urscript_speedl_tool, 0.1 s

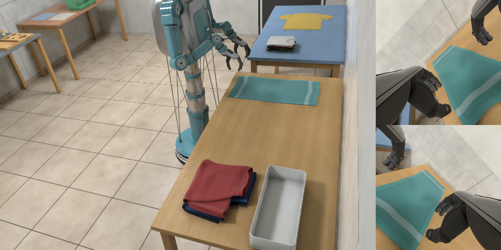R 175 980 1931, 3 100 -2, 92 -3 -39, 47, tips 15 16 124, 21 78 125, 4 78 125. L 245 979 2103, 3 100 -2, -92 3 39, 48, tips 15 -15 124, 21 -78 126, 4 -78 126. Base. Camera 1971, -8 58 81, 99 13 0

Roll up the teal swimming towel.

speedl(in_tool([0.002, -0.004, 0.118, 0.00, 0.00, 0.00]), a=5) # right
rq_move(129) # right
set_thumb([0.000, 0.000, 0.000]) # right
set_index([0.000, 0.000, 0.000]) # right
set_middle([0.000, 0.000, 0.000]) # right
speedl(in_tool([0.000, 0.006, 0.118, 0.00, 0.00, 0.00]), a=5) # left
rq_move(128) # left
set_thumb([0.000, 0.000, 0.000]) # left
set_index([0.000, 0.000, 0.000]) # left
set_middle([0.000, 0.000, 0.000]) # left
set_base([0.000, 0.000, 0.00])
